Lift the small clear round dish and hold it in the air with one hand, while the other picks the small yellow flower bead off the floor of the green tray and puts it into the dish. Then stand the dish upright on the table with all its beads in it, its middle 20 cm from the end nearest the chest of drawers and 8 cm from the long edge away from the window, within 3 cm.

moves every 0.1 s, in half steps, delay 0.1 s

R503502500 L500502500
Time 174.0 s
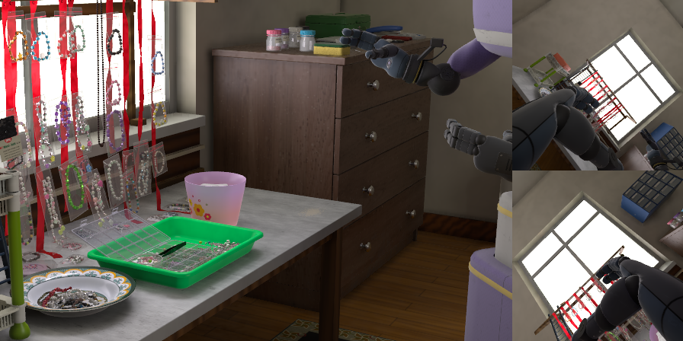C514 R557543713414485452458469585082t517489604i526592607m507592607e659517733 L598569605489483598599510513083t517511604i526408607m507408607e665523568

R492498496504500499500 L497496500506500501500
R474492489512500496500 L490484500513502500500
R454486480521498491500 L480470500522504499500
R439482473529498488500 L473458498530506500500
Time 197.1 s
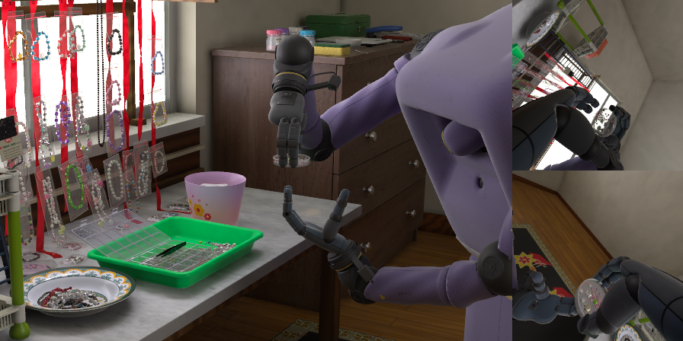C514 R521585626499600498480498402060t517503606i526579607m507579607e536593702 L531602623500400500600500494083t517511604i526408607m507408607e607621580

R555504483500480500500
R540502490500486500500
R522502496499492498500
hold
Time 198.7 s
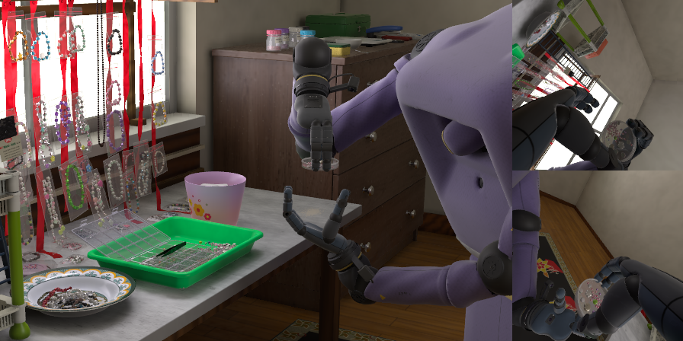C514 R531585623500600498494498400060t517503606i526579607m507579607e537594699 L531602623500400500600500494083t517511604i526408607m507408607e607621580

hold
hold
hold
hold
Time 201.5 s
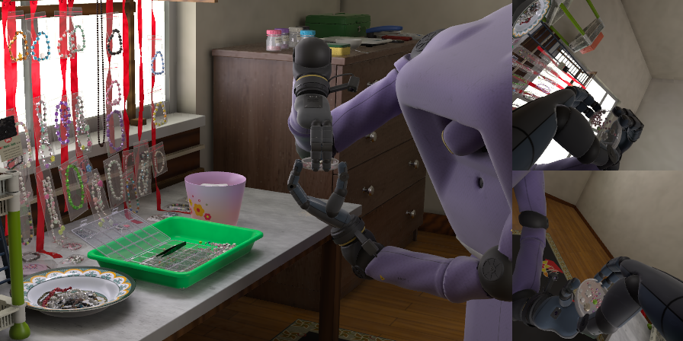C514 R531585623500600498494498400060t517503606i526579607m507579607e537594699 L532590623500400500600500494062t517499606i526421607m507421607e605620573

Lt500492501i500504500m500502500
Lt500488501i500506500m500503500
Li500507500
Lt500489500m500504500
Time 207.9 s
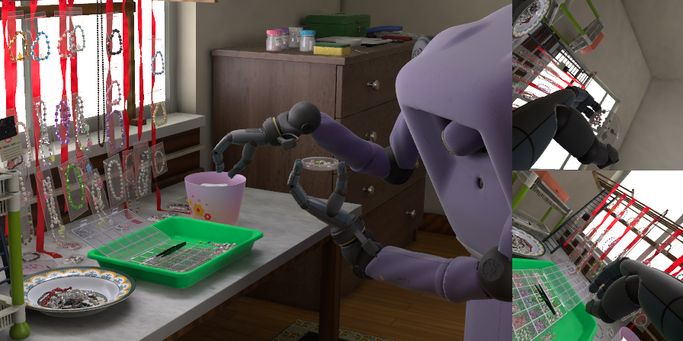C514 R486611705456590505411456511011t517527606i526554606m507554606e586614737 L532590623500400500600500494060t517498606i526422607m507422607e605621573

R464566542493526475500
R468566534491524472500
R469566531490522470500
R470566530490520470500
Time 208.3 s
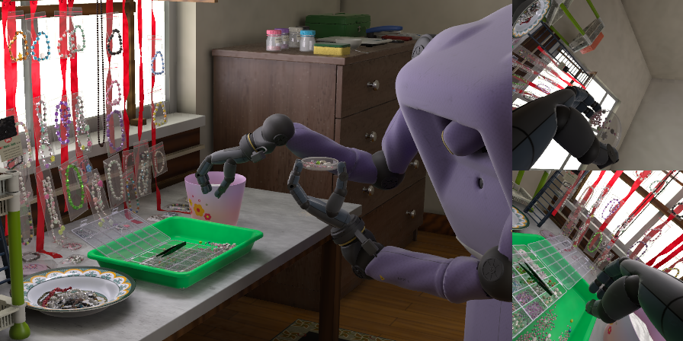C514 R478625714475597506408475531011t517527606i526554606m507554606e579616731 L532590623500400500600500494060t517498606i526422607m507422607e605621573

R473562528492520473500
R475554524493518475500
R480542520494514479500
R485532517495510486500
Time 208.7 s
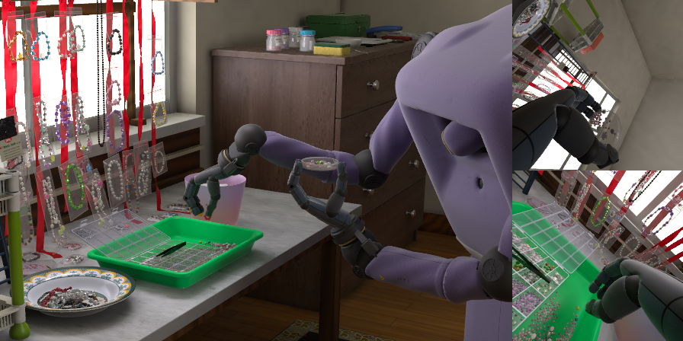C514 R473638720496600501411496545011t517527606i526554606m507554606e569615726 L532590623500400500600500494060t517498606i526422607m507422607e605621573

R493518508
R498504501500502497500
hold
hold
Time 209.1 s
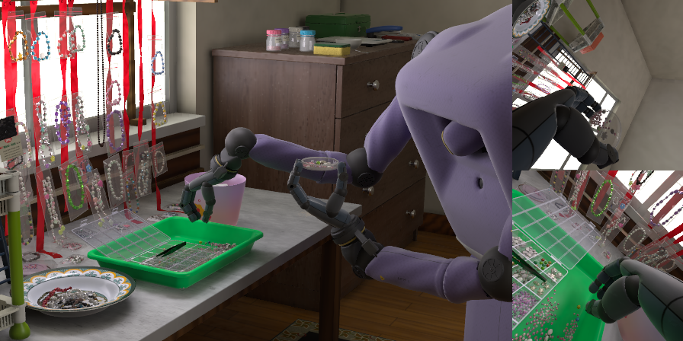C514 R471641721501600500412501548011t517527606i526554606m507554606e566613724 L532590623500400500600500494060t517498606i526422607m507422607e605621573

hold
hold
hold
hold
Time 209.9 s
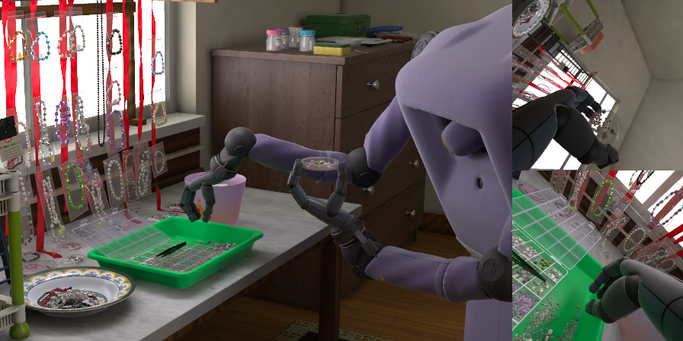C514 R471641721501600500412501548011t517527606i526554606m507554606e565613724 L532590623500400500600500494060t517498606i526422607m507422607e605621572

hold
hold
hold
hold
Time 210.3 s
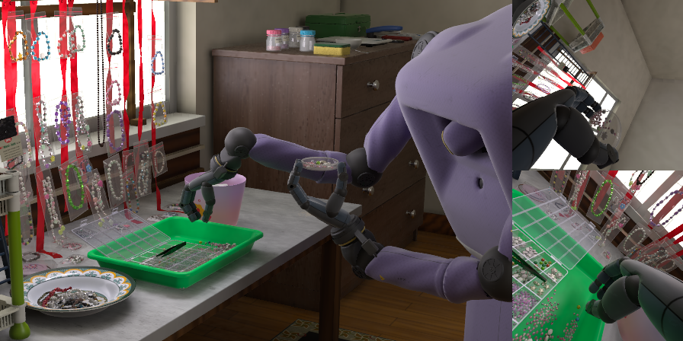C514 R471641721501600500412501548011t517527606i526554606m507554606e565613724 L532590623500400500600500494060t517498606i526422607m507422607e605621573

Lt499489501
hold
hold
hold
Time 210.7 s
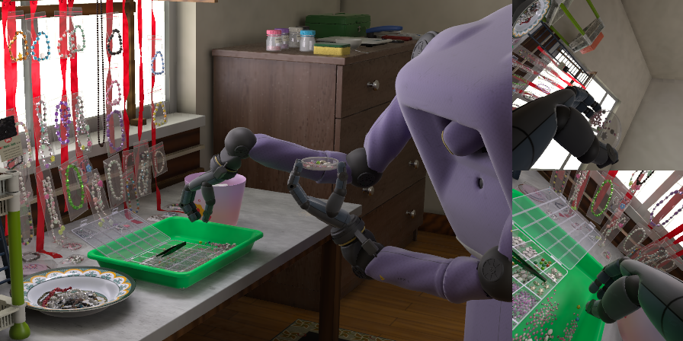C514 R471641721501600500412501548011t517527606i526554606m507554606e565613724 L532590623500400500600500494060t517498606i526422607m507422607e605621573

hold
hold
hold
hold
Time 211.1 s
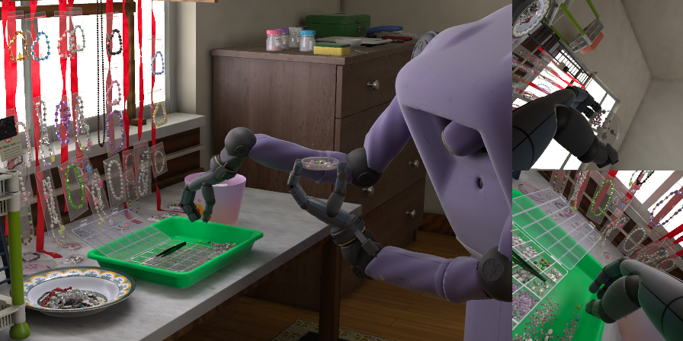C514 R471641721501600500412501548011t517527606i526554606m507554606e565613724 L532590623500400500600500494060t516498606i526422607m507422607e605621573

hold
hold
hold
hold
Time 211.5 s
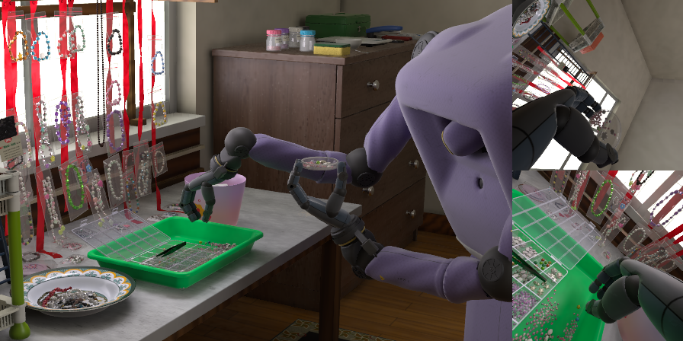C514 R471641721501600500412501548011t517527606i526554606m507554606e565613724 L532590623500400500600500494060t516498606i526422607m507422607e605621573

hold
hold
hold
hold
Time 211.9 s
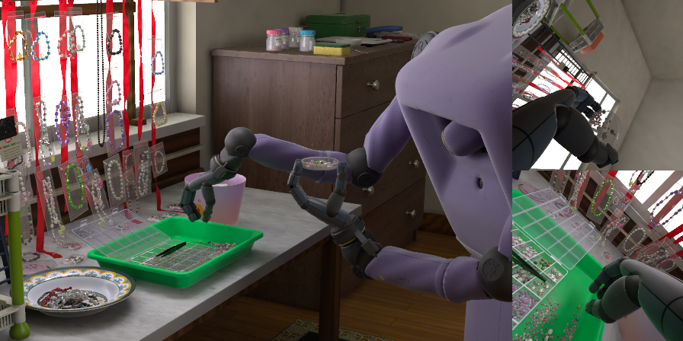C514 R471641721501600500412501548011t517527606i526554606m507554606e565613724 L532590623500400500600500494060t516498606i526422607m507422607e605621573

hold
hold
Lt501490500
hold
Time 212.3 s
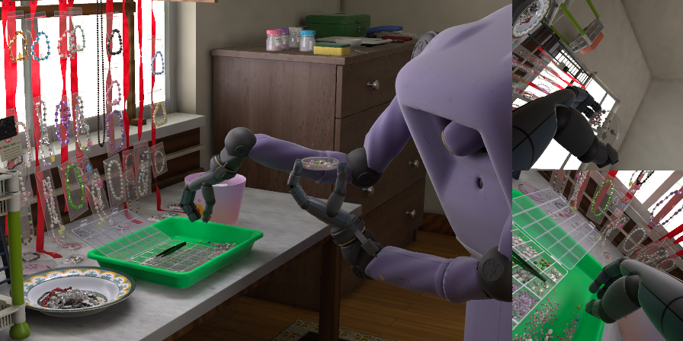C514 R471641721501600500412501548011t517527606i526554606m507554606e565613724 L532590623500400500600500494060t516498606i526422607m507422607e605621573

hold
hold
hold
hold
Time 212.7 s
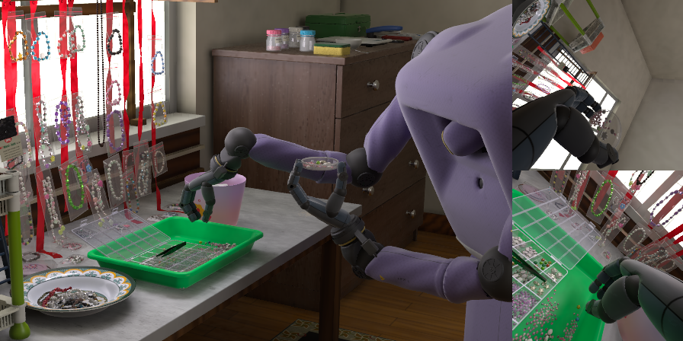C514 R471641721501600500412501548011t517527606i526554606m507554606e565613724 L532590623500400500600500494060t517498606i526422607m507422607e605621573

hold
hold
hold
hold
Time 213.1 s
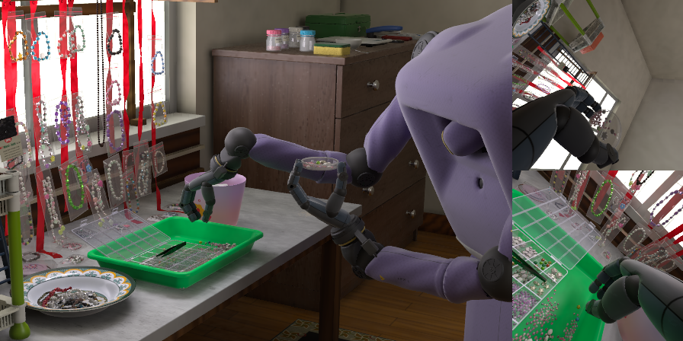C514 R471641721501600500412501548011t517527606i526554606m507554606e565613724 L532590623500400500600500494060t517498606i526422607m507422607e605621573

hold
hold
hold
hold
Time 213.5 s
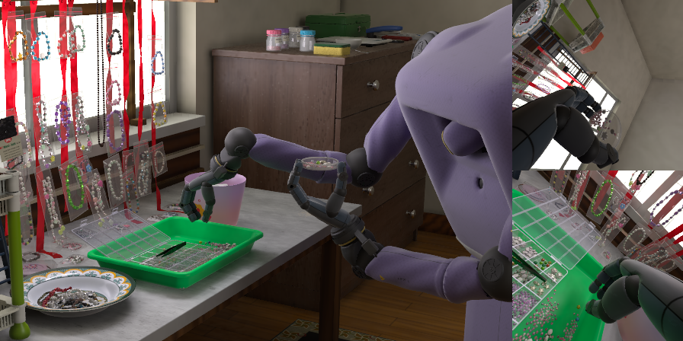C514 R471641721501600500412501548011t517527606i526554606m507554606e565613724 L532590623500400500600500494060t517498606i526422607m507422607e605621573

hold
hold
hold
hold
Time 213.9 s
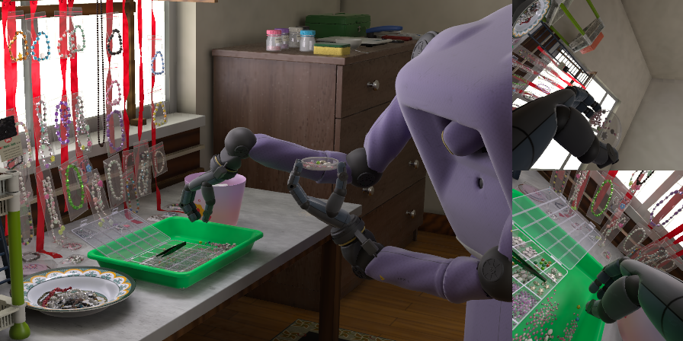C514 R471641721501600500412501548011t517527606i526554606m507554606e565613724 L532590623500400500600500494060t517498606i526422607m507422607e605621573

hold
hold
hold
hold
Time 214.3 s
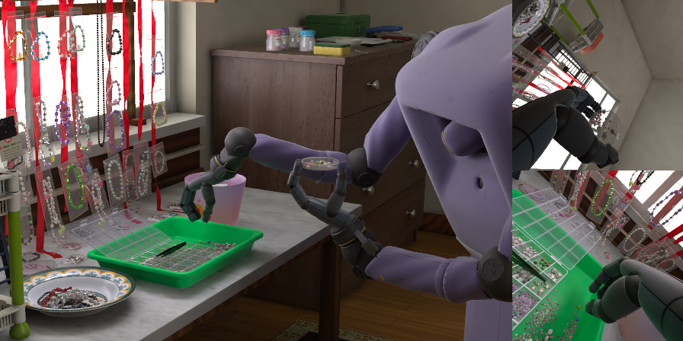C514 R471641721501600500412501548011t517527606i526554606m507554606e565613724 L532590623500400500600500494060t517498606i526422607m507422607e605621573

hold
hold
hold
hold
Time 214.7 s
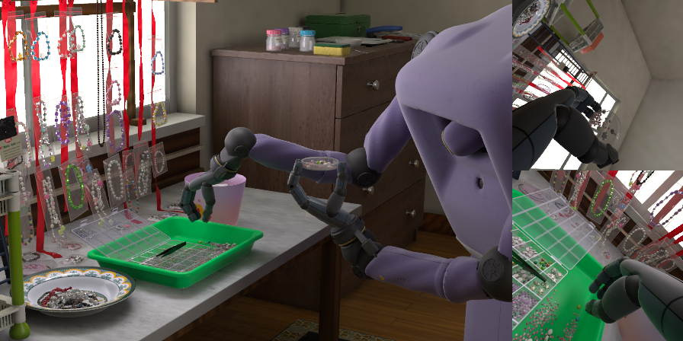C514 R471641721501600500412501548011t517527606i526554606m507554606e565613724 L532590623500400500600500494060t517498606i526422607m507422607e605621573

hold
hold
R502508499
R499518498500498503500
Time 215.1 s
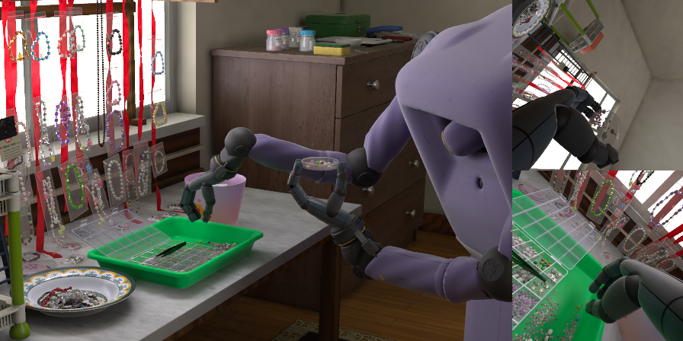C514 R471641721501600500412501548011t517527606i526554606m507554606e565613724 L532590623500400500600500494060t517498606i526422607m507422607e605621573

R499528498
R498534497
R499536496501498502500
R500536497
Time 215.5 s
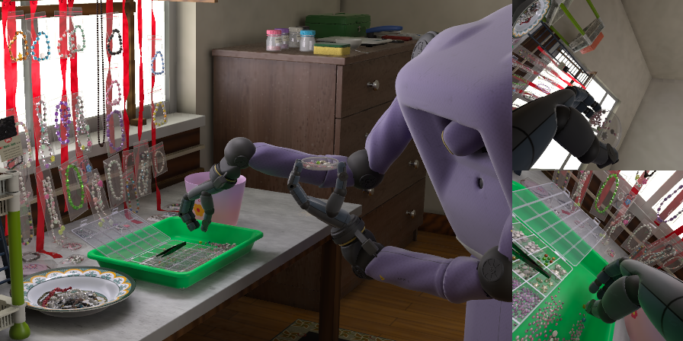C514 R471647721500600500412500547011t517527606i526554606m507554606e566614723 L532590623500400500600500494060t517498606i526422607m507422607e605621573

R501528502
R501520502
hold
R502502499
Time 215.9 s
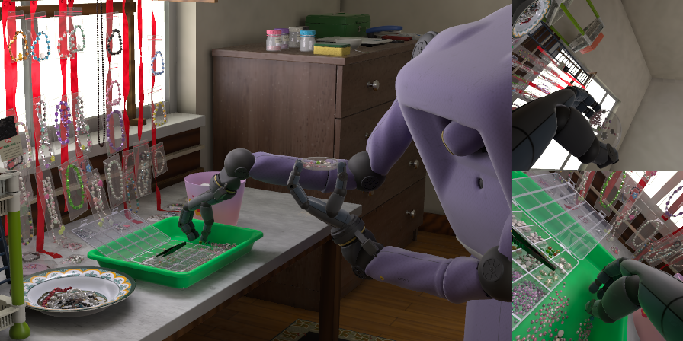C514 R470653721500600500411500546011t517527606i526554606m507554606e567615722 L532590623500400500600500494060t517498606i526422607m507422607e605621573

hold
hold
hold
hold
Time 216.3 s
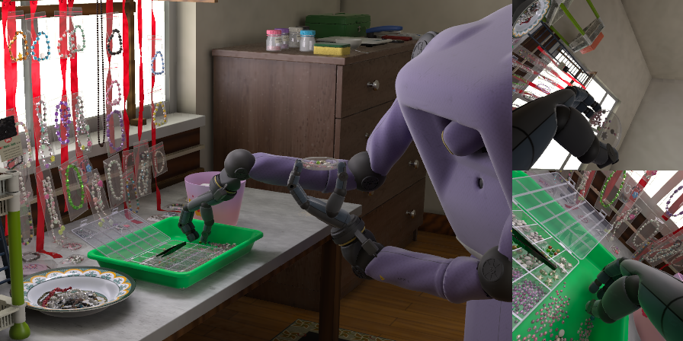C514 R470653721500600500411500546011t517527606i526554606m507554606e567615722 L532590623500400500600500494060t517498606i526422607m507422607e605621573

hold
R502500499
hold
hold
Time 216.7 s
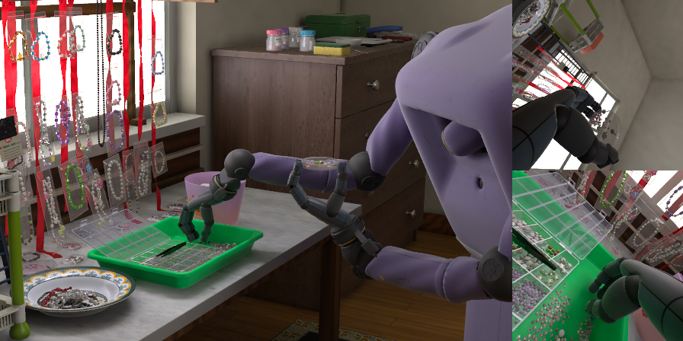C514 R470653721500600500411500546011t517527606i526554606m507554606e567615722 L532590623500400500600500494060t517498606i526422607m507422607e605621573

R502502499
R502504499
hold
R503502500
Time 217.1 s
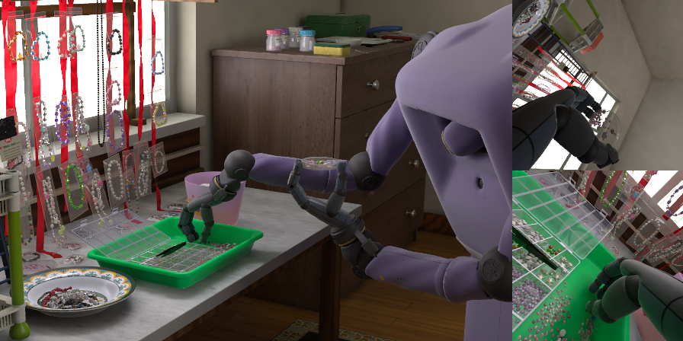C514 R470654721500600500411500546011t517527606i526554606m507554606e567615722 L532590623500400500600500494060t517498606i526422607m507422607e605621573

R503504500
R500504500
R500504500
hold
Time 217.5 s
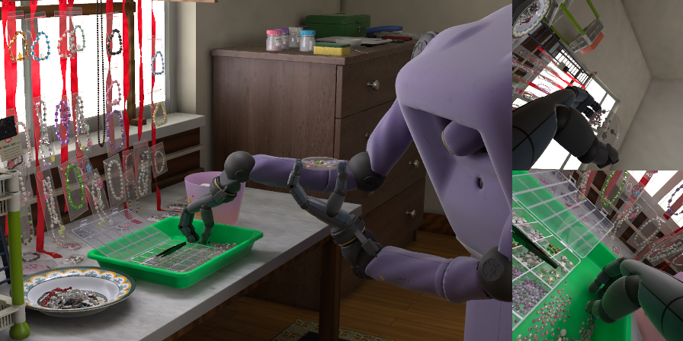C514 R470654721500600500411500546011t517527606i526554606m507554606e567615722 L532590623500400500600500494060t517498606i526422607m507422607e605621573

R502504499
R502506499
R502500499
Rt500501499
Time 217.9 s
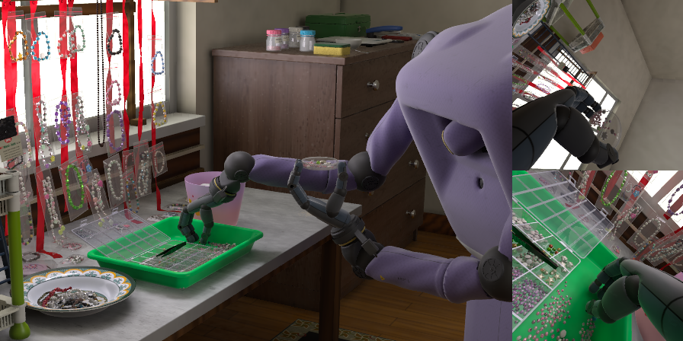C514 R470655721500600500411499546011t517527606i526554606m507554606e567615722 L533590623500400500600500494060t517498606i526422607m507422607e605621573

hold
hold
hold
hold
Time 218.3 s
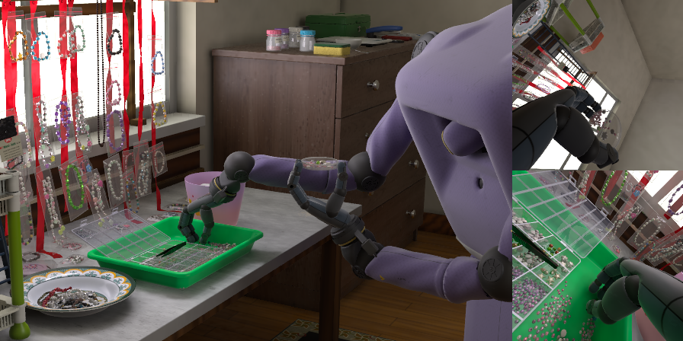C514 R470655721500600500411500546010t517528605i526554606m507554606e567615722 L532590623500400500600500494060t517498606i526422607m507422607e605621573

hold
hold
hold
hold
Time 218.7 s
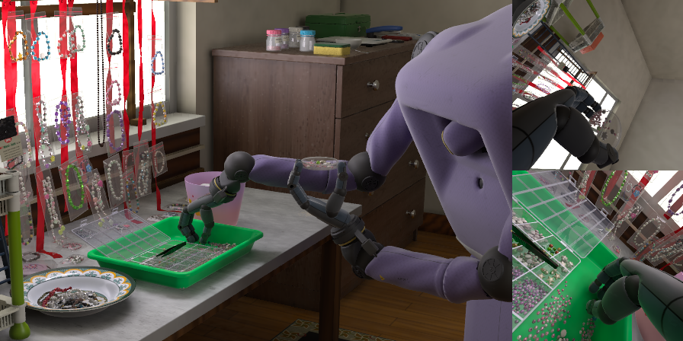C514 R470655721500600500411500546010t517528605i526554606m507554606e567615722 L532590623500400500600500494060t517498606i526422607m507422607e605621573

hold
R503502500
hold
R502504499
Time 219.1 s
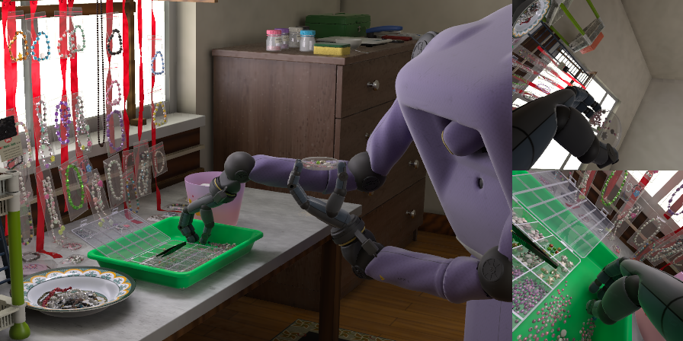C514 R470655721500600500411499546010t517528605i526554606m507554606e567615722 L532590623500400500600500494060t517498606i526422607m507422607e605621573

R502506499t500502500i500498500
R502500499t501506498i500495498m500498499
Rt501511497i500492497m500496499
Rt501510497
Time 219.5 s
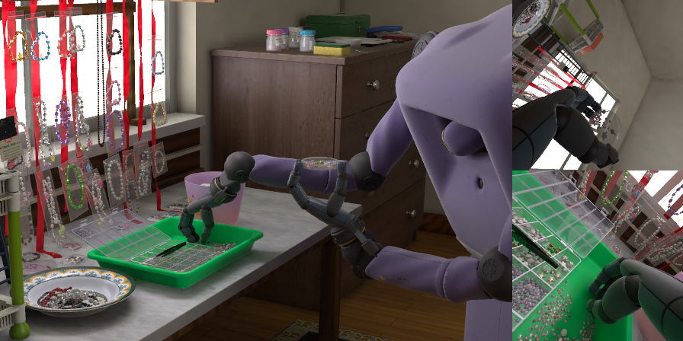C514 R470655721500600500411500546005t517530604i526552606m507552606e567615722 L532590623500400500600500494060t517498606i526422607m507422607e605621573

hold
Rt500504499i500496498m500499500
Ri500496499
Rt499490503i500505502m500505502
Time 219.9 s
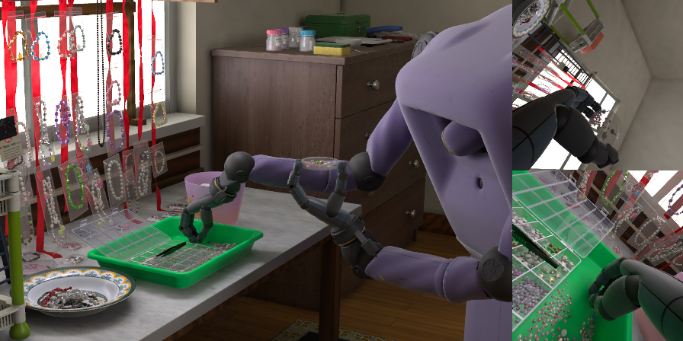C514 R470655721500600500411500546000t518538602i526548604m507548604e567615722 L532590623500400500600500494060t517498606i526422607m507422607e605621573

hold
hold
hold
Rt500497501
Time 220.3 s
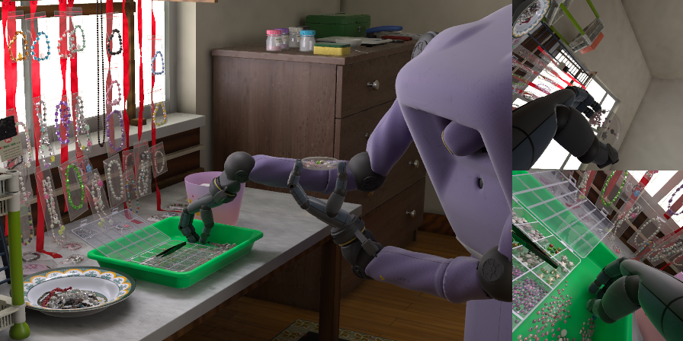C514 R470655721500600500411499546007t517529605i526552606m507552606e567615722 L532590623500400500600500494060t517498606i526422607m507422607e605621573

R502502499
R502504499
R503506500
R503508500
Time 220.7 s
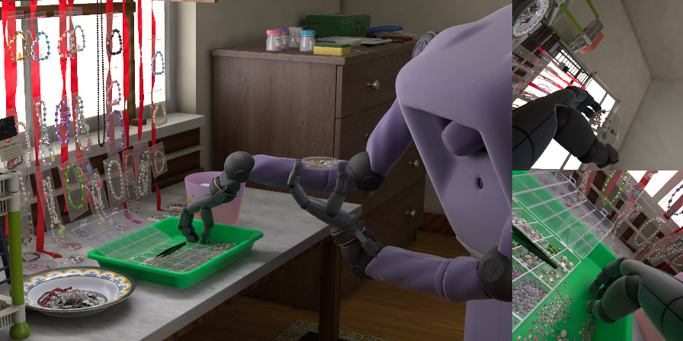C514 R470655721499600500411499546009t516527606i526553606m507553606e567615722 L532590623500400500600500494060t517498606i526422607m507422607e605621573

R502500499t500498500
hold
hold
hold
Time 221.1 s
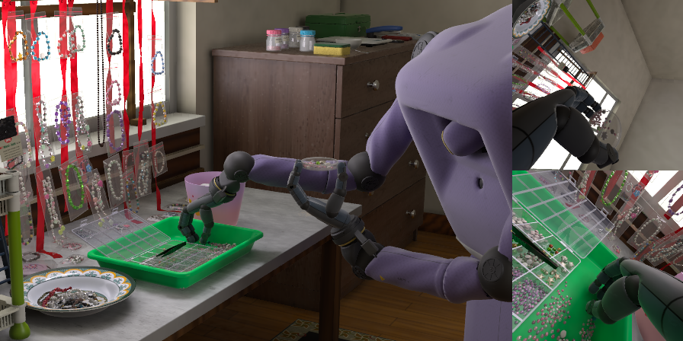C514 R470655721500600500411500546010t517526605i526553606m507553606e567615722 L532590623500400500600500494060t517498606i526422607m507422607e605621573

hold
hold
hold
Rt501500500
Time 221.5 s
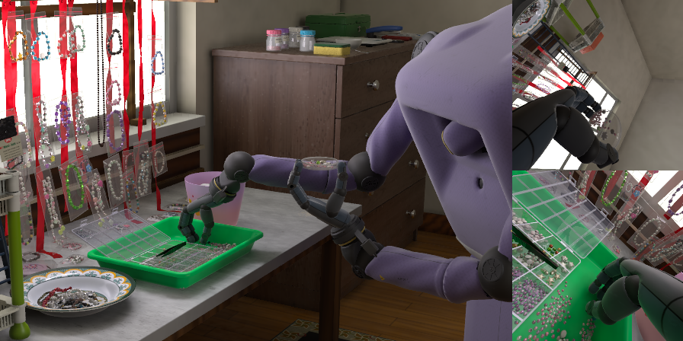C514 R470655721500600500411500546011t516526605i526553606m507553606e567615722 L532590623500400500600500494060t517498606i526422607m507422607e605621573

Rt501501501
hold
hold
hold
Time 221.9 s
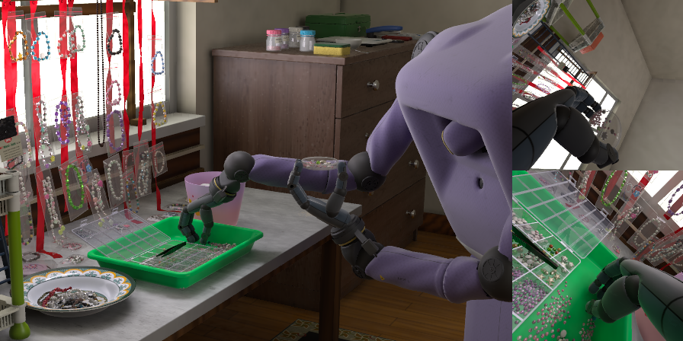C514 R470654721500600500411500546010t517527606i526553606m507553606e567615722 L532590623500400500600500494060t517498606i526422607m507422607e605621573

hold
hold
R506502498503500510500t501501499
R509502498509500518500
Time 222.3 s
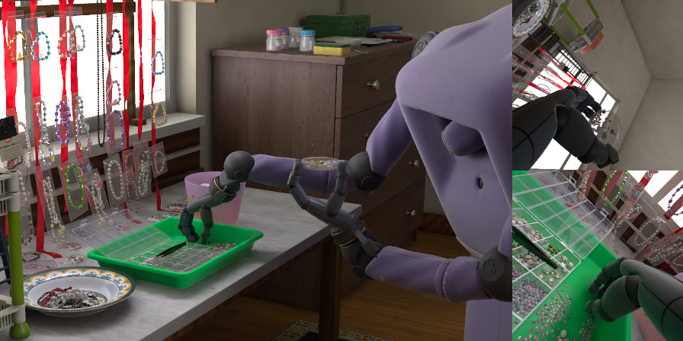C514 R470654721499600501411499546010t517527606i526553606m507553606e567615722 L532590623500400500600500494060t517498606i526422607m507422607e605621573

R506502498508500514500
hold
R502504499t500499500
Rt500499500
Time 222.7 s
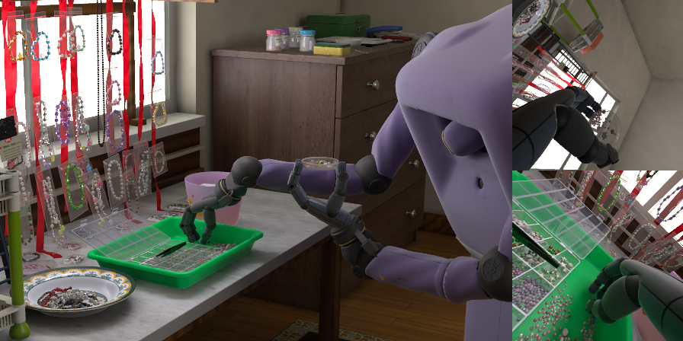C514 R471654720491599504412490546009t517528605i526553606m507553606e571617722 L532590623500400500600500494060t517498606i526422607m507422607e605621573

Rt499504500i500496500m500496500
hold
Ri500495500m500495500
Rt500504500i500495500m500495500
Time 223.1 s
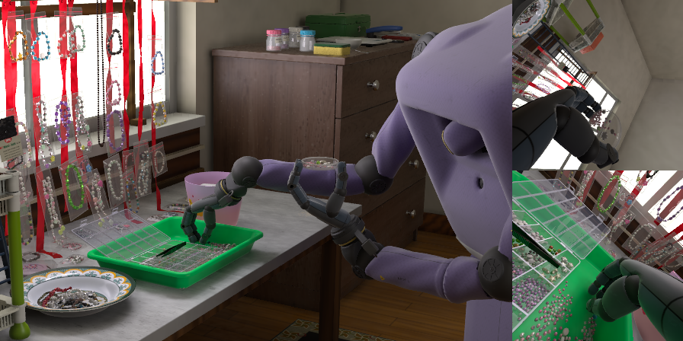C514 R471654720491599504412490546003t517530605i526549606m507549606e571617722 L532590623500400500600500494060t517498606i526422607m507422607e605621573

Rt500504500i500495500m500495500
Rt500504500
Rt500502500i500499500m500501500
Rt501508497i500495498m500498499
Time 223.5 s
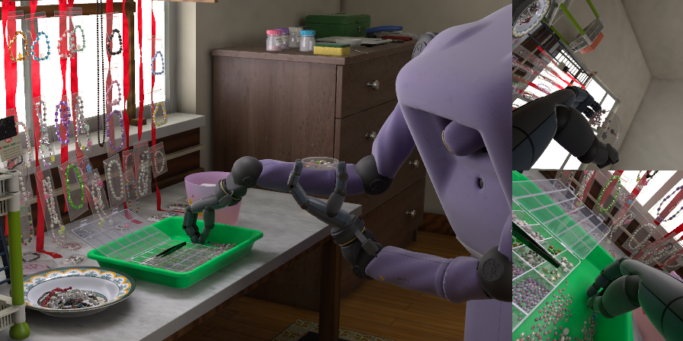C514 R471654720491599504412490546000t517533606i526545606m507545606e571617722 L532590623500400500600500494060t517498606i526422607m507422607e605621573

Rt500506498i500496498
Rt500506498
hold
hold
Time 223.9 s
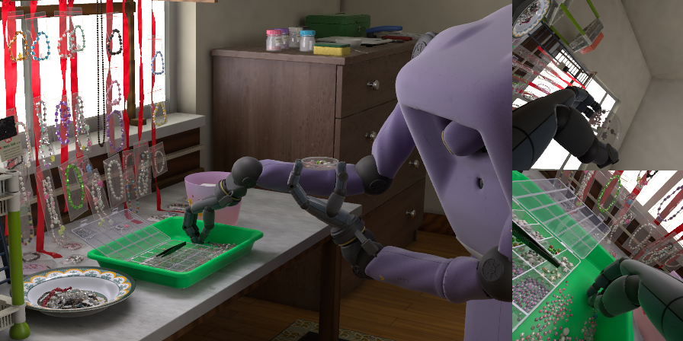C514 R471655720491599505412490546000t517536605i526544606m507544606e571617722 L532590623500400500600500494060t517498606i526422607m507422607e605621573

R501502502498500497500
R500500503494500489500
R498500504491500482500
R495500504487500477500
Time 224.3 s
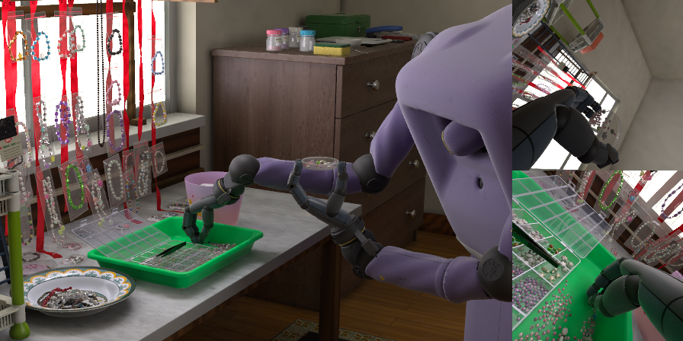C514 R471655721496600502411496546000t517536605i526544606m507544606e570616722 L532590623500400500600500494060t517498606i526422607m507422607e605621573

R494500502485500471500
R494498502484500469500
R495498504487500473500t501505498i500496498m500498499
R497498502490500480500t501506498i500495498
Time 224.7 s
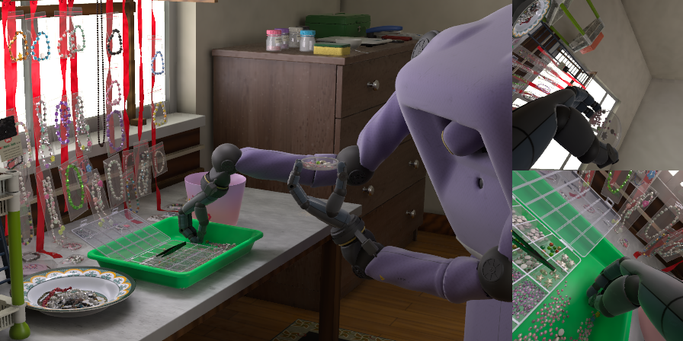C514 R470655721515599492413517546000t517536605i526544606m507544606e560611721 L532590623500400500600500494060t517498606i526422607m507422607e605621573

R500498500494500489500t501507497
Rt501508497i500494497m500497499
Rt501509497i500493497
Rt501506498i500495498m500498499
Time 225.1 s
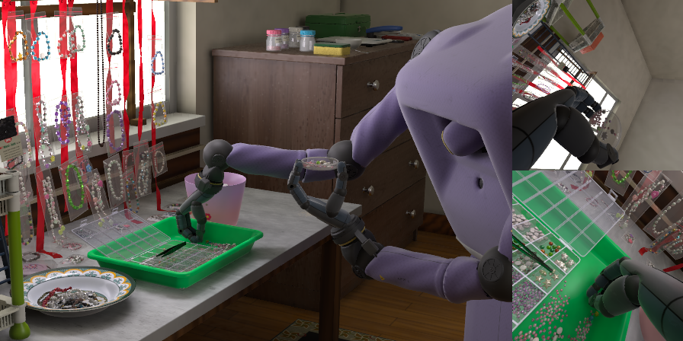C514 R470654721524596487415528545000t517536605i526543606m507543606e555608721 L532590623500400500600500494060t517498606i526422607m507422607e605621573

Rt500501500i500499500m500500501
Rm500499500
Rm500499500
hold
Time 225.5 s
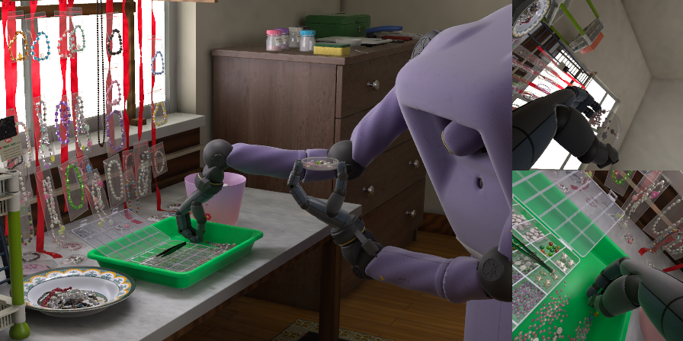C514 R470654721524596487415528545000t517535605i526544607m507544607e556608721 L532590623500400500600500494060t517498606i526422607m507422607e605621573

Ri500498499
hold
hold
hold
